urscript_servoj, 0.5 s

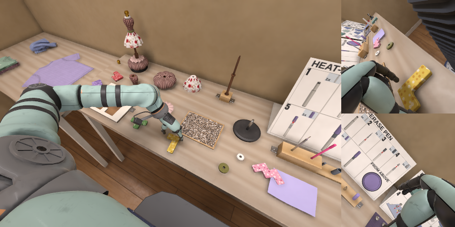R joints -12 89 39 100 116 -90 34, 399 -526 306, 0 0 -100, 100 0 0, 81, tips 13 -10 103, 18 89 104, 3 89 105. L joints 36 68 -52 114 110 -60 -32, 365 197 28, 0 0 -100, -5 100 0, 43, tips 13 -1 105, 13 -77 106, 5 -37 62. Torso joints 294. Base. Head 29 48. Camera 99 37 566, 53 32 -79, 48 -87 -4
servoj([-0.2120, 1.5537, 0.6763, 1.7511, 2.0291, -1.5744, 0.5857]) # right
rq_move(0) # right
set_thumb([0.013, -0.010, 0.103]) # right
set_index([0.018, 0.089, 0.104]) # right
set_middle([0.003, 0.089, 0.105]) # right
servoj([0.6327, 1.1889, -0.9027, 1.9937, 1.9124, -1.0454, -0.5564]) # left
rq_move(119) # left
set_thumb([0.013, -0.001, 0.105]) # left
set_index([0.013, -0.077, 0.106]) # left
set_middle([0.005, -0.037, 0.062]) # left
set_torso([0.294])
set_base([0.000, 0.000, 0.0000])
set_head([0.5059, 0.8377])

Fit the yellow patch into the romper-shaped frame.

servoj([0.6075, 1.1630, -0.9133, 1.9662, 1.8818, -1.0267, -0.5849]) # left
rq_move(154) # left
set_thumb([0.013, -0.011, 0.105]) # left
set_index([0.013, -0.069, 0.106]) # left
